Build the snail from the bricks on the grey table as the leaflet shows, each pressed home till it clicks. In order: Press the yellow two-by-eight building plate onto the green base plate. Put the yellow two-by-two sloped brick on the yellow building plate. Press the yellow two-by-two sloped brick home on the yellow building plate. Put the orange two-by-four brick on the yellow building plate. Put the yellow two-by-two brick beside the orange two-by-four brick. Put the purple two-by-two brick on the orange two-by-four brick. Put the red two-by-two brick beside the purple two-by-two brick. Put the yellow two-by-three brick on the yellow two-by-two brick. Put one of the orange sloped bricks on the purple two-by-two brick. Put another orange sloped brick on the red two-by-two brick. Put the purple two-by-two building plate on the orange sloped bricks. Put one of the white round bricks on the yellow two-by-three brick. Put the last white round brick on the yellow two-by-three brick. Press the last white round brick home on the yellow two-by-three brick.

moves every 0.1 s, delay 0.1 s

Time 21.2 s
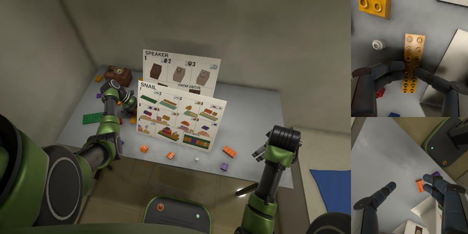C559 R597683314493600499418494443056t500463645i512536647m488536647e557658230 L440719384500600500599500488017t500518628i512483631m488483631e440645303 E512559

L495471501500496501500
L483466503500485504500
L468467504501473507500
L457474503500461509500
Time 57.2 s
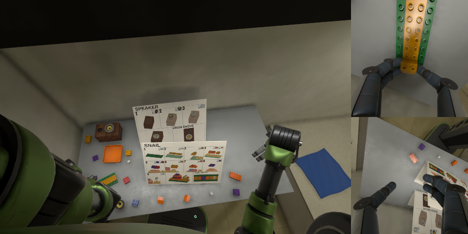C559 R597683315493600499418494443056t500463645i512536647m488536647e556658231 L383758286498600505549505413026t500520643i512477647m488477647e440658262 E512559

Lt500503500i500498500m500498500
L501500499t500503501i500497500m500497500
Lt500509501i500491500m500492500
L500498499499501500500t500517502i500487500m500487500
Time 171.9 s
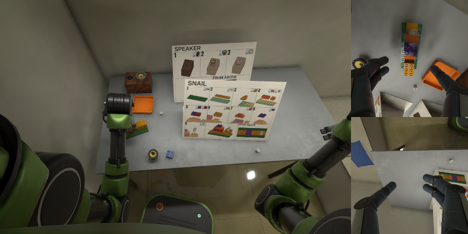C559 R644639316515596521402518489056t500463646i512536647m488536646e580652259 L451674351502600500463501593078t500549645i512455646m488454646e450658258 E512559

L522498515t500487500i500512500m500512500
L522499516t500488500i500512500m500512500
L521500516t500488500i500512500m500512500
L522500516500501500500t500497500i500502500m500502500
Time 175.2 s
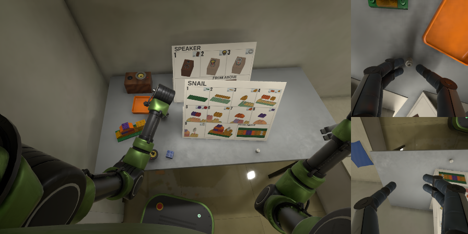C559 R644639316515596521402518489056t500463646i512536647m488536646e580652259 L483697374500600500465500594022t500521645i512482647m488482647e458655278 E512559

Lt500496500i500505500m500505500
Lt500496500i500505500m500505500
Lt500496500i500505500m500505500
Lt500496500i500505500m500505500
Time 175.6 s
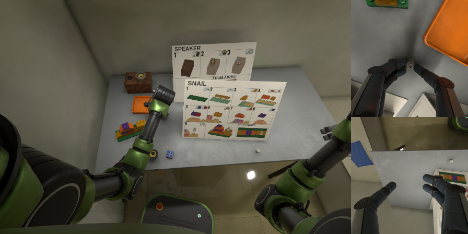C559 R644639316515596521402518489056t500463646i512536647m488536646e580652259 L483697374500600500465500594012t500516645i512487647m488488647e458655278 E512559

Lt500501500i500500499m500506500
Lm500506500
Lt500497499i500503499m500501499
Lt500492498i500506499m500503498
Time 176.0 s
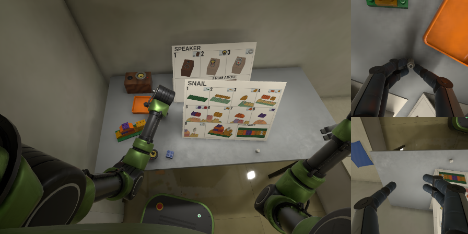C559 R644639316515596521402518489056t500463646i512536647m488536646e580652259 L483697374500600500465500594009t500517645i512487646m488494647e458655278 E512559

Lt500489496i500510497m500505497
L499493499t500490496i500511496m500505497
L499482499i500512495m500504498
L495467497500498500500i500513495
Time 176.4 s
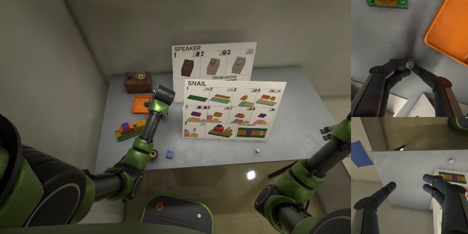C559 R644639316515596521402518489056t500463646i512536647m488536646e580652259 L483696374500600500465500594002t500512644i512487647m488498644e458655278 E512559

L489455492498493500500
L477450484496486500500
L464451475495479500500
L452458467493472499500
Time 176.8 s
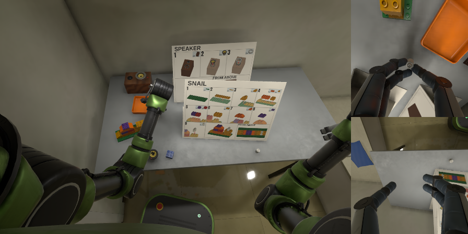C559 R644639316515596521402518489056t500463646i512536647m488536646e580652259 L479683371501600498457502590002t500512644i512487647m488499643e458655280 E512559

L444467461493466499500
L448484462493466499500
L459507469494472500500
L474523480496482500500t500493498
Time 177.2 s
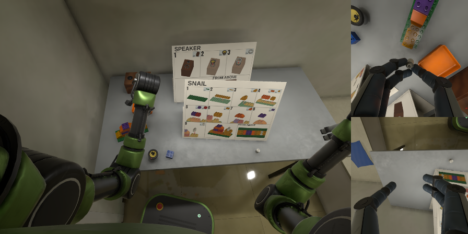C559 R644639316515596521402518489056t500463646i512536647m488536646e580652259 L463673360504600492429508570002t500512644i512487647m488499643e455656277 E512559

L486528489497490500500
L494523495
hold
hold
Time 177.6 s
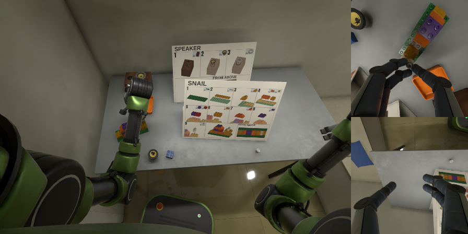C559 R644639316515596521402518489056t500463646i512536647m488536646e580652259 L458681356505599490421511561002t500512645i512487647m488499643e453657273 E512559

hold
hold
L499501499501500501500i500514494
L499502500502499501500
L499503500
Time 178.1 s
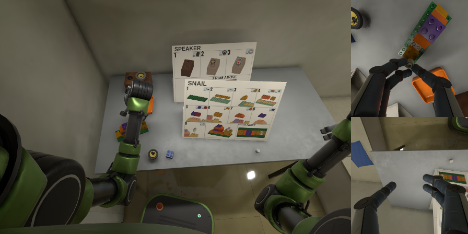C559 R644639316515596521402518489056t500463646i512536647m488536646e580652259 L458682356505599490421510561002t500512645i512488647m488499643e453657272 E512559

L499503500
L499503499
L499503499
hold
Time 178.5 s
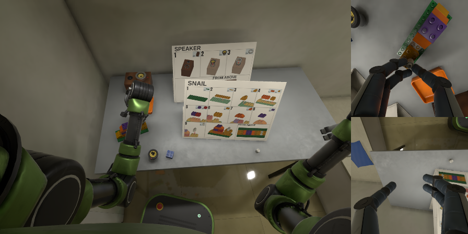C559 R644639316515596521402518489056t500463646i512536647m488536646e580652259 L458684357504600491421509560002t500512645i512488647m488499643e453657272 E512559

L500502499
L500502499
hold
hold
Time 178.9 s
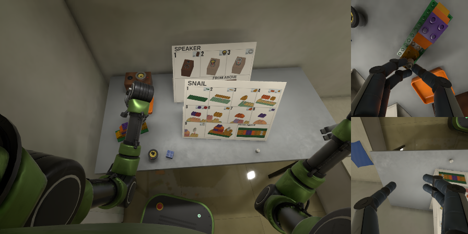C559 R644639316515596521402518489056t500463646i512536647m488536646e580652259 L458684357504600491421509560002t500512645i512488647m488499643e453657272 E512559

L499503499501500498500
L498504498503499496500
L498506498
L499507498504499498500
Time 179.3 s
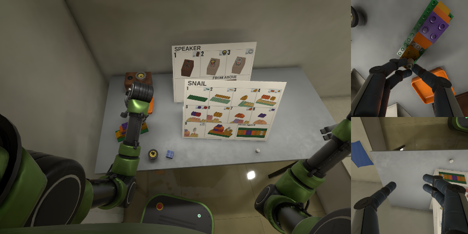C559 R644639316515596521402518489056t500463646i512536647m488536646e580652259 L458685357507600493420510560002t500512645i512488647m488499643e452657270 E512559

L499506498505500501500t500494498
L500506498506500502500
L500506498
L500506498503500501500
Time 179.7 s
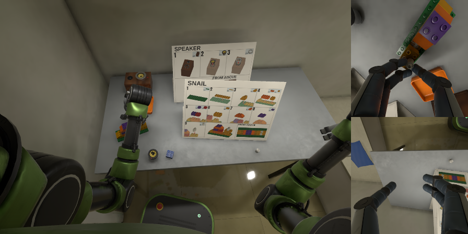C559 R644639317515596521402518489056t500463646i512536647m488536646e580652259 L458685357506600498420506560002t500513645i512488646m488499643e452658268 E512559

hold
hold
R499499500
hold
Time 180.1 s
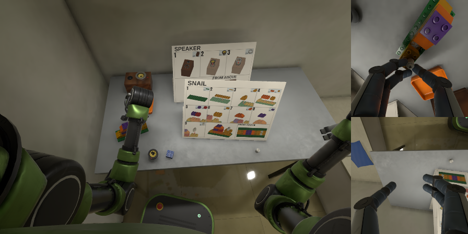C559 R644639317515596521402518489056t500463646i512536647m488536646e580652259 L458685357505600500420504560002t500513645i512489646m488499643e452658267 E512559

hold
L499503499t500496499i500506498
L499500499t500499500i500501500
L499498499t500502500i500499500m500498500
L499494499t500503500i500497500m500497500
L500483498501499499500t500504500i500496500m500495500
L504471497502497498500t500508500i500492500m500486502
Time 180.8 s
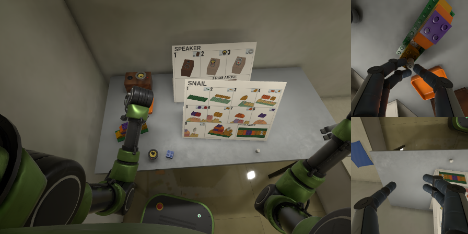C559 R644639316515596521402518489056t500463646i512536647m488536646e580652259 L458683356505600500420504560008t500517645i512486646m488497643e452658267 E512559

L517466493505490490500t500512500i500488501m500480503
L532468489509482482500t500509500m500481503
L545476484510475474500
L553484482510472470500m500493501
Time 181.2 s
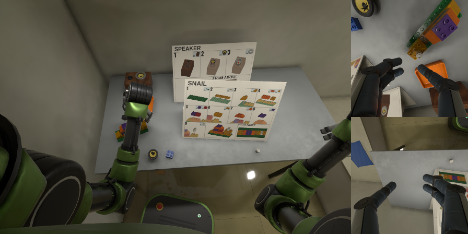C559 R644639316515596521402518489056t500463646i512536647m488536646e580652259 L467673354520597510413513547034t500527645i512475647m488477646e452658266 E512559

L556490481508471469500
L558494480506472469500
L559497480503473470500
L560498480501474470500
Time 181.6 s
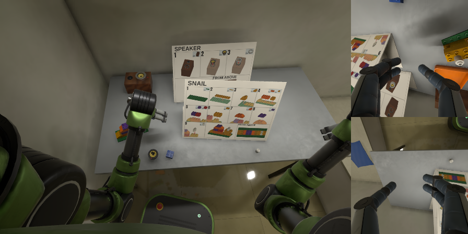C559 R644639316515596521402518489056t500463646i512536647m488536646e580652259 L488670348547583530412543518036t500527645i512474647m488474647e451658259 E512559

L561499480498475471500
L561500480495475472500
L561501482492475473500
L561502483489475475500
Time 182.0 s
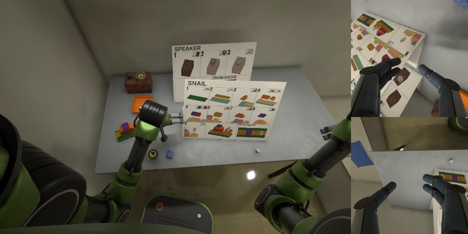C559 R644639316515596521402518489056t500463646i512536647m488536646e580652259 L508670343559569542427568492036t500527645i512474647m488474647e449658254 E512559

L561503484487475477500
L561503484485474479500
L560504485483473481500
L560505485481473483500
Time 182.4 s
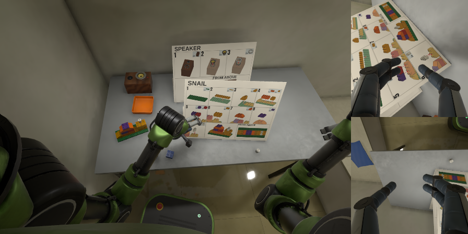C559 R644639316515596521402518489056t500463646i512536647m488536646e580652259 L526670339561562549447578466036t500527645i512474647m488474647e451658257 E512559

L559506485479472486500
L559506485478472488500
L558506486477470490500
L558507486477469491500
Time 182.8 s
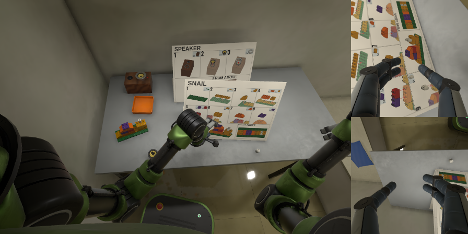C559 R644639316515596521402518489056t500463646i512536647m488536646e580652259 L546673334552567553478571433036t500527645i512474647m488474647e459658264 E512559

L558507486476468493500
L558507485475467495500
L558506485474465497500
L557505485474463498500
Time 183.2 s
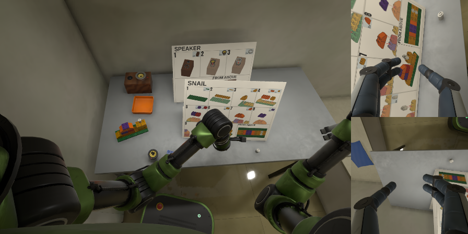C559 R644639316515596521402518489056t500463646i512536647m488536646e580652259 L565676330536579550511550414036t500527645i512474647m488474647e473654272 E512559

L555505485473461499500
L553505486472459500500
L551506486471457501500
L549507487471456501500
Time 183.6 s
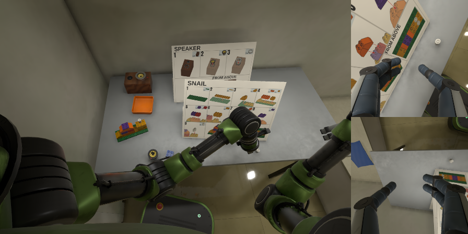C559 R644639316515596521402518489056t500463646i512536647m488536646e580652259 L581678325515592536550524417036t500527645i512474647m488474647e489646279 E512559

L546508487472456502500
L544510488472457502500
L539515489475461502500
L532520491479466501500
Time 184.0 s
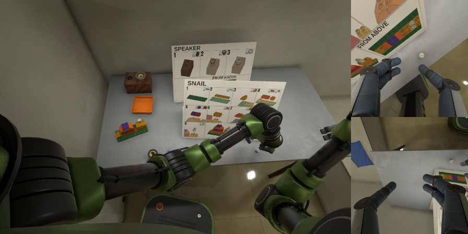C559 R644639316515596521402518489056t500463646i512536647m488536646e579652259 L595682321500599510583505444036t500527645i512474647m488474647e502636284 E512559

L520524494486477500500
L510524496492487499500
L503518498
hold
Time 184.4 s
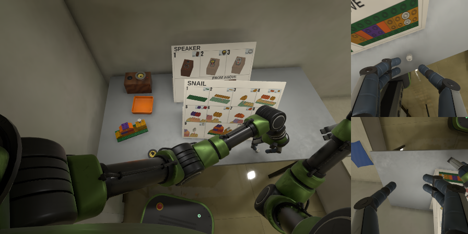C559 R644639316515596521402518489056t500463646i512536647m488536646e579652259 L599689319500600500591500458036t500527645i512474647m488474647e506633286 E512559

hold
hold
hold
L499499500500500500500
hold
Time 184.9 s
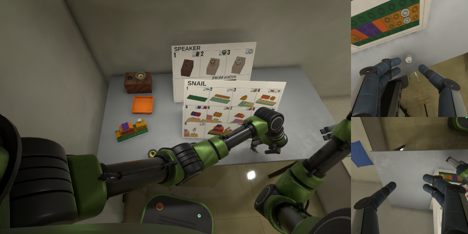C559 R644639316515596521402518489056t500463646i512536647m488536646e579652259 L599690320500600500591500458036t500527645i512474647m488474647e506633286 E512559

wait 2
L498507499t500495500i500505500m500505500
L498515498
L498520498i500505500m500505500
L498519498t500495500i500505500m500505500
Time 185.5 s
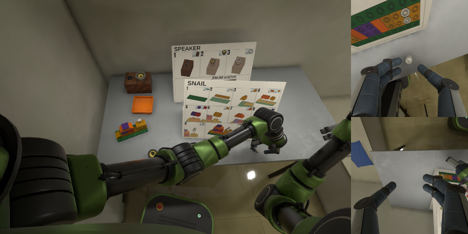C559 R644639316515596521402518489056t500463646i512536647m488536646e579652259 L599694319500600500591500458028t500523645i512478647m488478647e506633286 E512559

L498512499t500496500i500505500m500505500
Lt500496500i500505500m500505500
Lt500496500i500505500m500505500
L499500500t500496500i500505500m500505500
